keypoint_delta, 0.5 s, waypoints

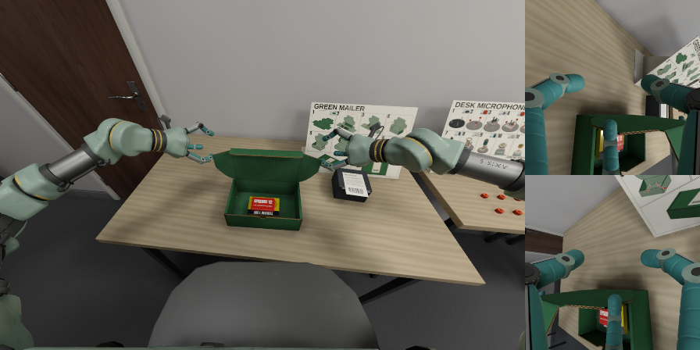R 224 365 470, -49 54 68, 31 84 -44, 68, tips 0 -43 146, 37 22 145, -33 22 145. L -194 364 501, 59 54 60, 37 -84 39, 68, tips 0 43 145, 37 -21 146, -33 -23 145. Base. Head 1 45. Camera 1376, 0 71 70, 100 0 0

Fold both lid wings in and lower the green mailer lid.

R466499467484496491492505490t500500500i500500500m492501501 L530499463516495488507504490t500500500i500500500m491499501 B500500500 E500500
